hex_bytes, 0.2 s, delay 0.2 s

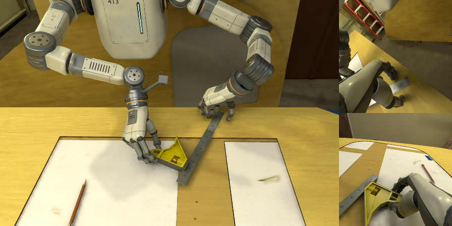R -68 562 462, 41 87 -26, -36 -11 -93, 23, tips 16 28 124, 23 66 124, 7 64 125, -10 43 56, -22 42 51. L 122 560 608, 5 100 -2, 91 -5 -41, 54, tips 15 -11 124, 21 -87 123, 7 -73 124, -10 -41 64, -21 -39 58. Camera 599, -3 67 75, 100 5 0

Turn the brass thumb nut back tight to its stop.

7EB7ED82B80D8057FDE9C8008008008008008008008008008008008008008008008008008008008008008AB8008008008098447FC800800800800800800800800800
